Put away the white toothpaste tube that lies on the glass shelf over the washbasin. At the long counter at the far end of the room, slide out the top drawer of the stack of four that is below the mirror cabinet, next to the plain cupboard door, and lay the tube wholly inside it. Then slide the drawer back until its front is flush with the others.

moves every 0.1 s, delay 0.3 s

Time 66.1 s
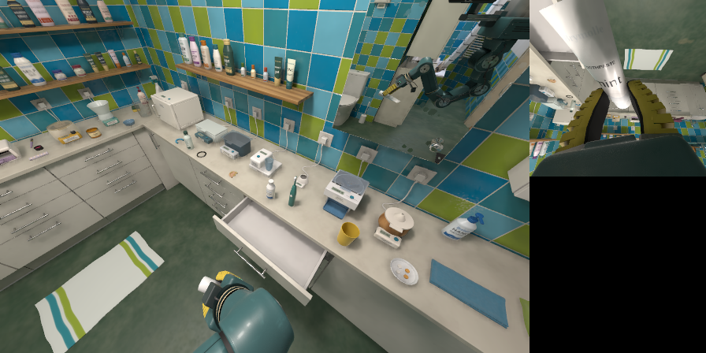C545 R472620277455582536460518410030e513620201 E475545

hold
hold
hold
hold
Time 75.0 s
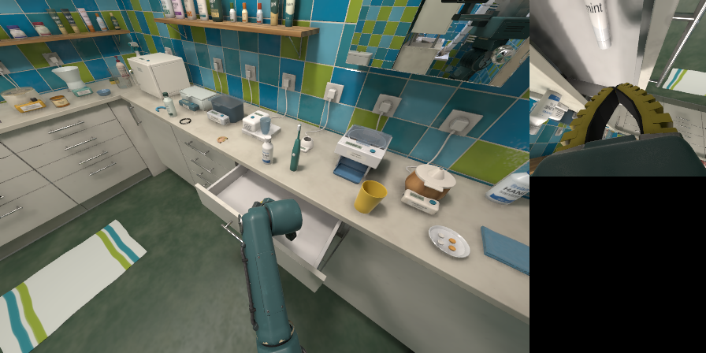C545 R493629335476578558458545421000e510610234 E475545

R476522470505494485500
R481533477504494486500
R488543485503495487500
R494546492502496489500
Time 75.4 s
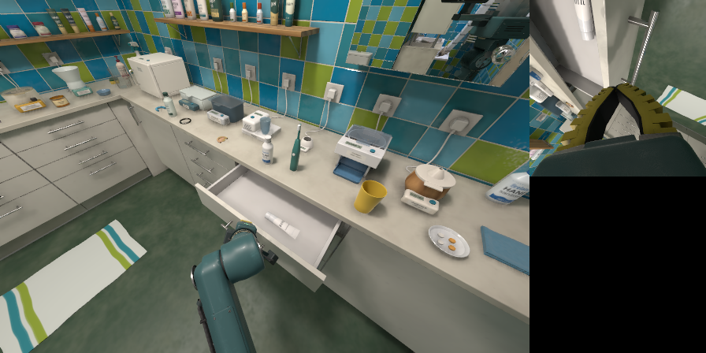C545 R481632319487576564477560423000e505618218 E475545

R497542496502497491500
R498535497501497493500
R499525498501498496500
R500515499501499498500
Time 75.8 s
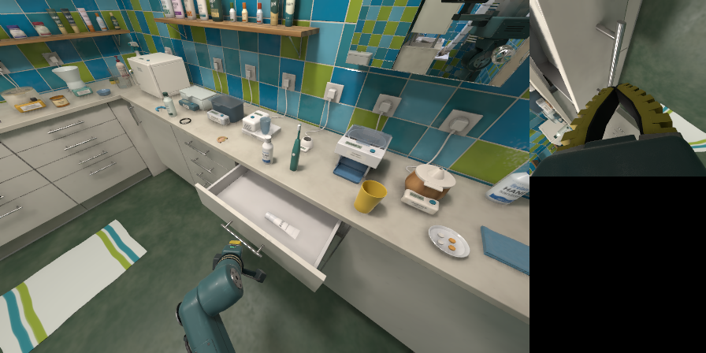C545 R476650313497575566494566425000e505625209 E475545

R500507499
hold
hold
R503500504
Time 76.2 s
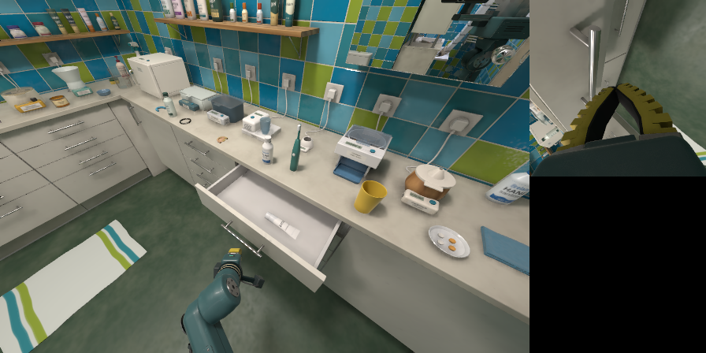C545 R476660313500574567499567426000e506628207 E475545

R507500508500500499500
R513500516
R518499523
R523499530
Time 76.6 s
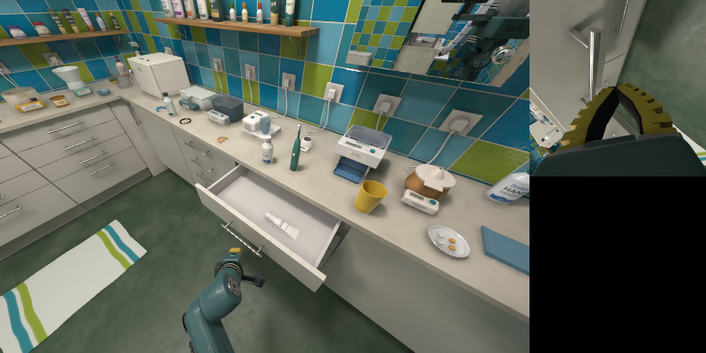C545 R476660314500574567500567426000e506628207 E475545

R530499538500500500500
R531499540
R530498538
R529498537
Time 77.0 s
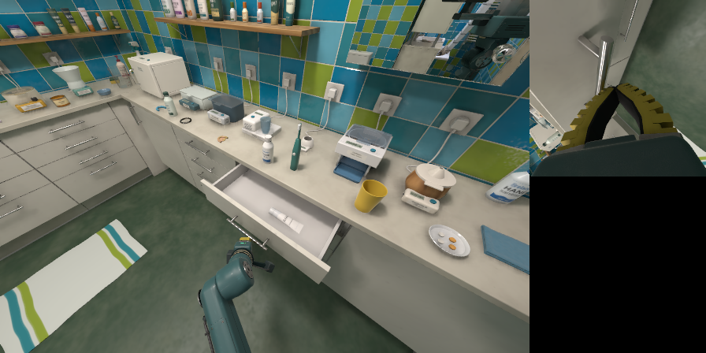C545 R485660324500574567500567426000e506626214 E475545

R530498538
R531498538
R529498537
R526498533
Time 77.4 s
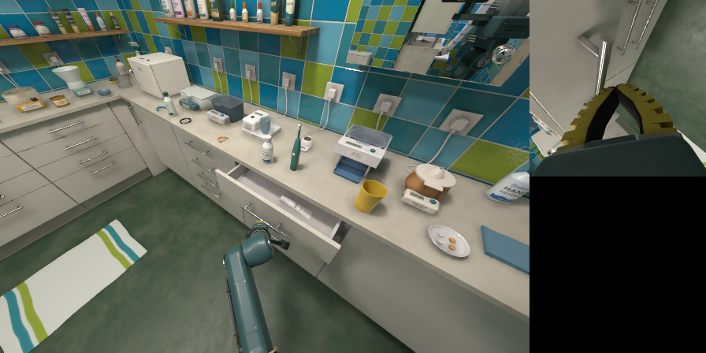C545 R497661341500575566500566425000e507620227 E475545

R523498528
R518498522
R514498518
R511498514
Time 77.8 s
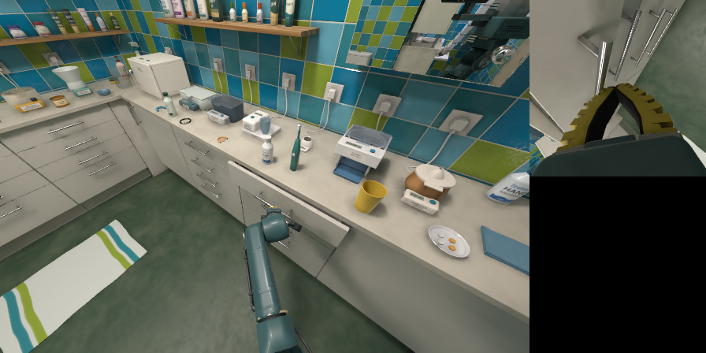C545 R509661356500575566500566425000e509611241 E475545

R508498510
R504498505
R500501500
hold
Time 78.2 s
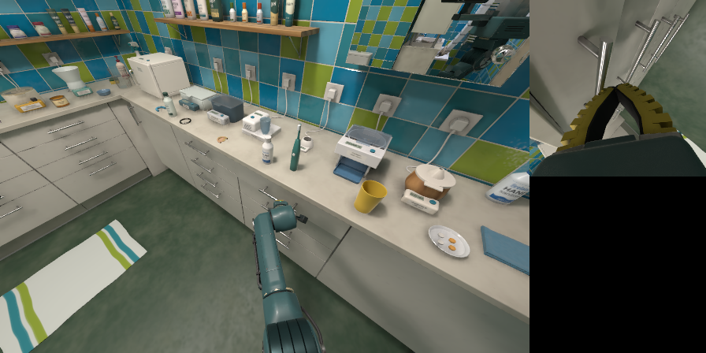C545 R515660363500574567500567426000e511602251 E475545

hold
R497499496
R494497489500500500540
R490495478500500500540
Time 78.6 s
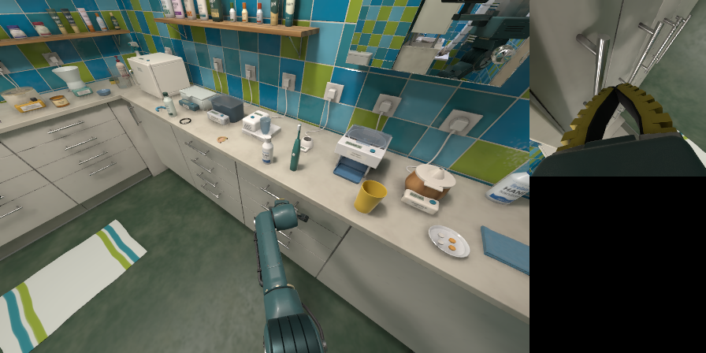C545 R516660363500574567500567426000e511601252 E475545

R486491470499499500540
R485484463498498500540
R485476460497498500540
R487472459495498500540
